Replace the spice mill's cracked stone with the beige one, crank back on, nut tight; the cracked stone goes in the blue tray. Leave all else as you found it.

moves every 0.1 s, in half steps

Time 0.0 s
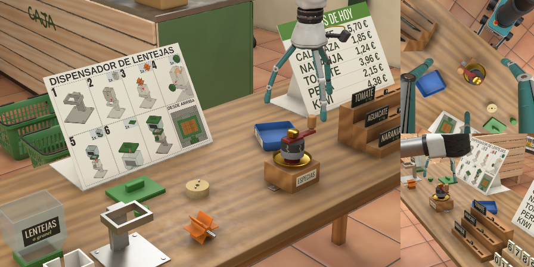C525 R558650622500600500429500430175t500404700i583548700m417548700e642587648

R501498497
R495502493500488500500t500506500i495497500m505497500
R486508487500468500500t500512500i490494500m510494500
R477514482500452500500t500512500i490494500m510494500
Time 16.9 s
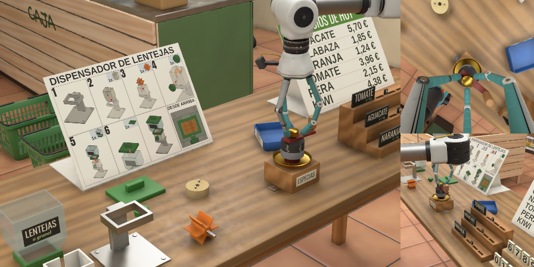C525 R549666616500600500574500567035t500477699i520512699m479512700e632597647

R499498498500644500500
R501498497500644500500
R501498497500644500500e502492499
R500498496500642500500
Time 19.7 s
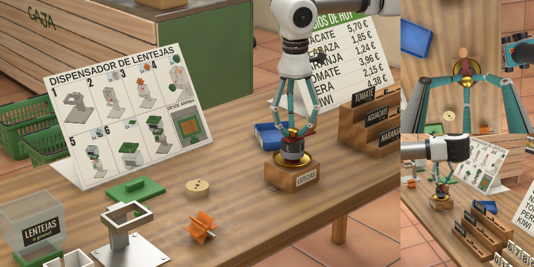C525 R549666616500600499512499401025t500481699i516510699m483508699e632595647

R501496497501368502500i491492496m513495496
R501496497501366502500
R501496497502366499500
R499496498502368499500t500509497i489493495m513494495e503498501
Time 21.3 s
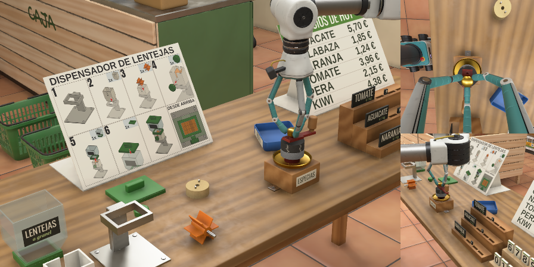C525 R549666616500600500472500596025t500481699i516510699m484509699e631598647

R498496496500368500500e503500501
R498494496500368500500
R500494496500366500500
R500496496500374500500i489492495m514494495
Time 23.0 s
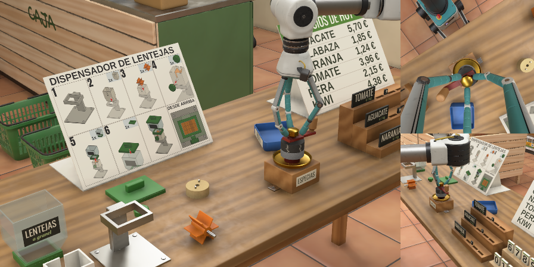C525 R549665616500600500412500548032t500477699i519511699m481511699e631598647

R501498497500640500500i501501500m498501500
R501498497500644500500t500499500i501500500
R499498498500644500500i501500500
R499498498500644500500i501500500e503494501
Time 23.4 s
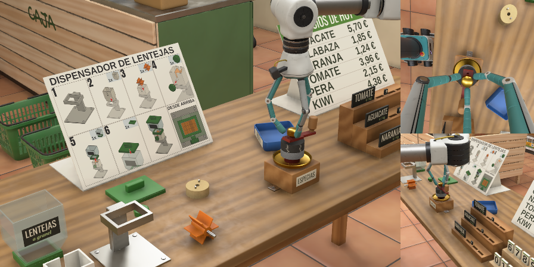C525 R549665616500600500482500598034t500476699i520512699m480512700e632598647

R501498497500644500500
R501498497500644500500
R501498497500644500500
R500498496500642500500
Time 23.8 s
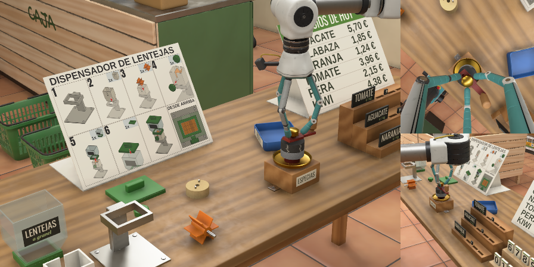C525 R549665616500600500556500583035t500476699i521512699m480512700e632597647

R498498496500642500500
R499498498500644500500e502494499
R499498498500644500500
R501496497500644500500
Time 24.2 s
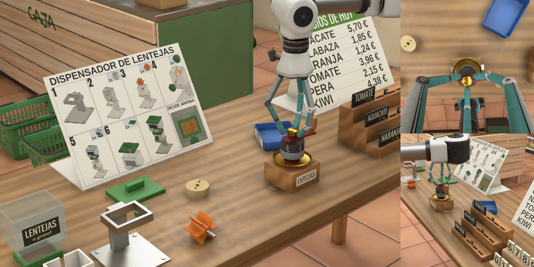C525 R549665616500600500600500508035t500476699i521512699m480512700e632596647

R500498496500644500500
R501498497500644500500
R499498498500644500500e500494500
R499496498500642500500
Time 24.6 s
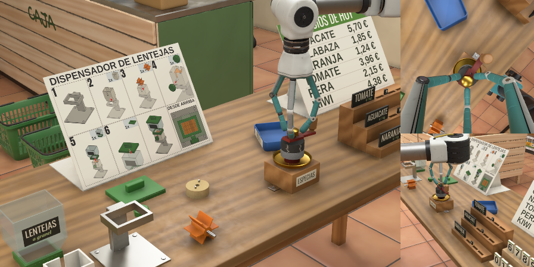C525 R549665616499600500561500420035t500476699i521512699m480512700e632596647

R498496496499642498500
R500498496499644498500
R500498496499644498500
R501498497500644500500e504494500
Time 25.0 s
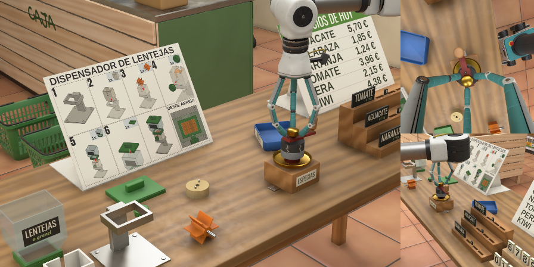C525 R549665616500600500487500401035t500476699i521512699m480512700e632595647

R501498497500636500500
R501498497500594500500
R501498497500546500500
R499498498
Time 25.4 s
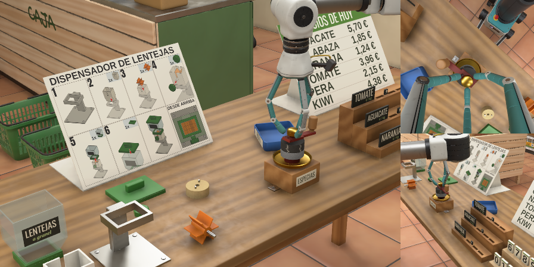C525 R549665616500600500431500427035t500476699i521512699m480512700e632594647

hold
hold
R500498496500498500500t500504501i496498500m505497500
R500498496500494500500
R501498497500492500500t500504500i496498500m505497500
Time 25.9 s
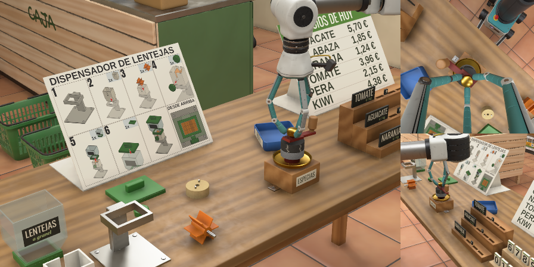C525 R549665616500600500432500427028t500479700i517510699m482510700e632594647

R499498498502484499500i500499500m502499499
R499498498502446499500t500506498i495497498m507496497
R500496496500402500500t500509497i489493496m512493495
R500496496500370500500t500510497i487492496m514493496
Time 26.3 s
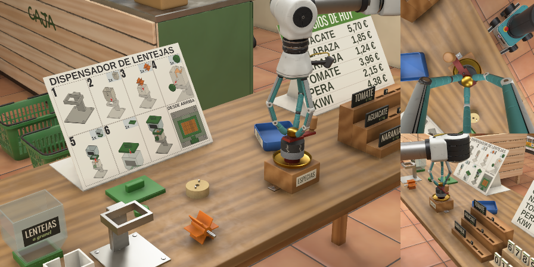C525 R549665616500600500465500406025t500481699i516510699m483509699e632594647

R501496497500360500500i489492496m513494496e503504501
R501496497500356500500
R500496496500356500500t500510497i488491495m515493495
R501496497500356500500t500512496i486490494m517493494
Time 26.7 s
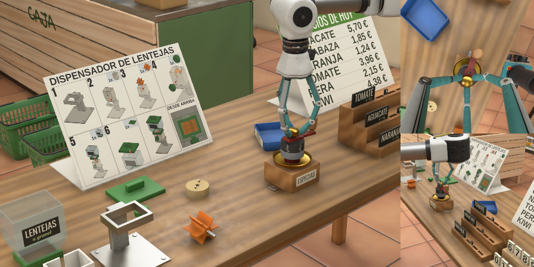C525 R549665616500600500541500409025t500481699i516510699m484509699e632595647

R501496497501356502500t500513496i484489494m519492493
R500496496501356502500e504500500
R500494496500356500500
R501494497500356500500
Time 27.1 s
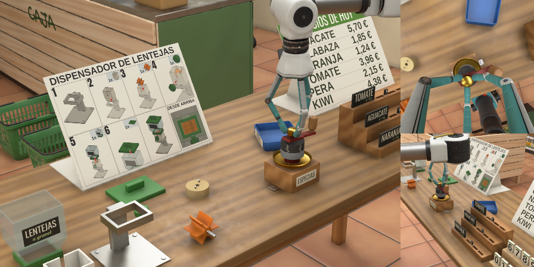C525 R549665616500600500599500486024t500481699i516510699m485509699e632596647

R499496498500358500500
R499494498501358502500t500511496i485490494m516492494
R501494497501356502500t500513496i484489493m518491493
R501494497500356500500
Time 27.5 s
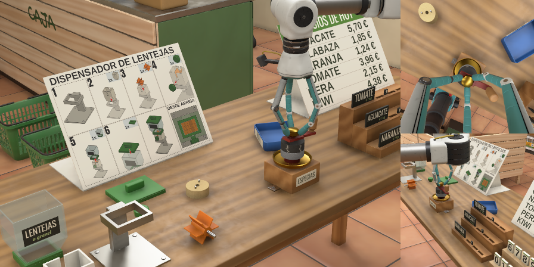C525 R549665616500600500581500559024t500482699i516510699m484509699e632597647

R501494497500356500500e503500501
R498494496500356500500
R498494496500356500500
R500494496500356500500
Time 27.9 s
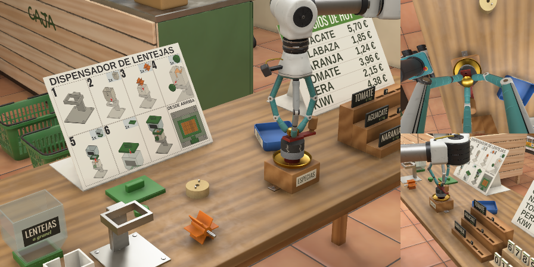C525 R549665616500600500494500600024t500482699i516510699m484509699e631597647

R500494496500358500500
R500494496500358500500e504500500
R500494496500356500500
R500494496500356500500
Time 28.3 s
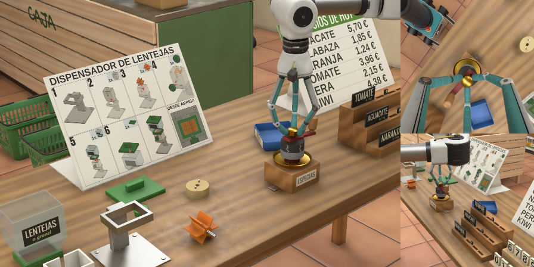C525 R549665616500600500419500558024t500482699i516510699m484509699e631598647

R500494496500364500500
R498494496500406500500
R500494496500452500500
Rt500508498i489492496m513495496
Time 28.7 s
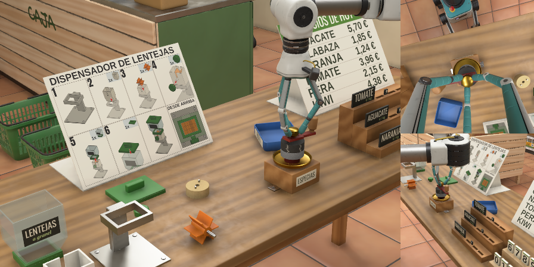C525 R549665616500600500400500509024t500482699i516510699m484509699e631598647

Rt500509498i488492496m514494496
hold
Rt500506498i492494497m510496497
R500496496500504500500t500502499i497498499m504498499
R500496496500506500500t500499500i501500500m500500499
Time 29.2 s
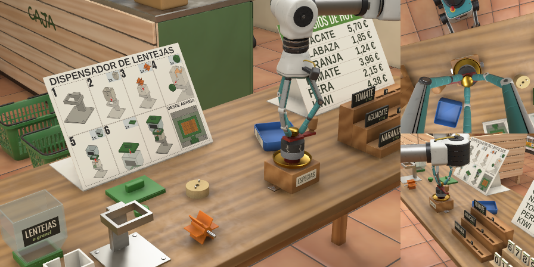C525 R549665616500600500400500510026t500481699i516510699m483510700e631598647

R500496496500508500500t500499500m499501500
R499496498500516500500t500498500i502501500m499501500
R499498498500554500500t500498500i502501500m499501500
R499498498500598500500t500498500i502501500m499501500e503496501
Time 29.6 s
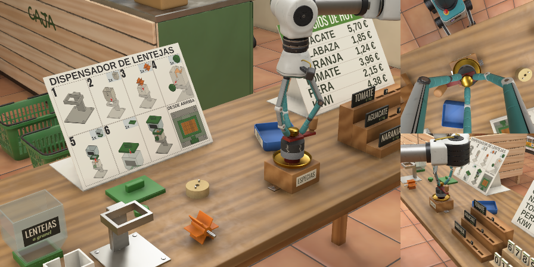C525 R549665616500600500403500522030t500478699i518511699m482511700e631598647

R501498497500630500500m498501500
R501498497500640500500t500499500i501501500
R501498497500642500500t500499500i501500500
R501498497500644500500i501500500
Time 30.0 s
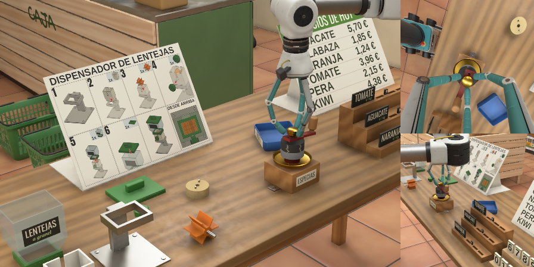C525 R549665616500600500451500587034t500477699i520512699m480512700e631598647

R501498497500644500500i501500500e504492500
R501498497500644500500
R499496498500642500500
R499498498500642500500
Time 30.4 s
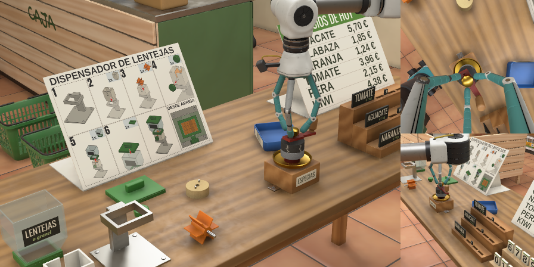C525 R549665616500600500547500588035t500476699i521512699m480512700e632596647

R499498498500642500500
R500498496500642500500
R500498496502644499500
R501498497502644499500e503494501
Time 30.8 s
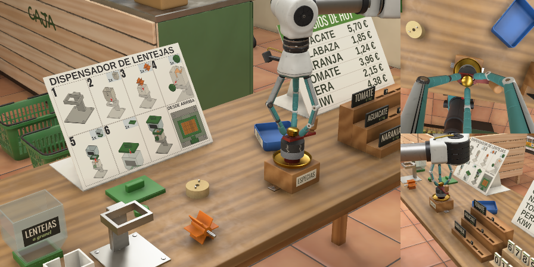C525 R549665616500600500598500520035t500476699i521512699m480512700e632597647

R499498498500644500500
R501496497500642500500
R500496496500642500500
R500498496500642500500e502494499
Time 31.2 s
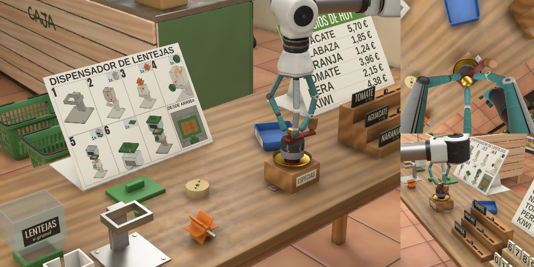C525 R549665616500600500584500445035t500476699i521512699m480512700e632596647

R498498496500642500500
R499498498500644500500
R501498497500644500500
R501498497500644500500
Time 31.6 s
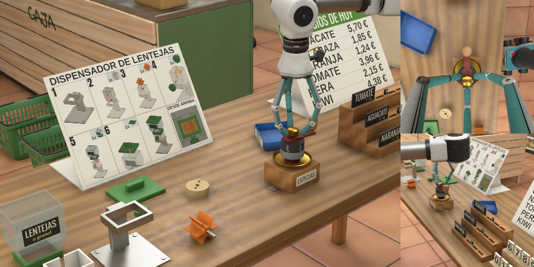C525 R549665616500600500499500400035t500476699i521512699m480512700e632595647

R501498497500642500500e502490499
R501498497500634500500
R498498496500594500500
hold
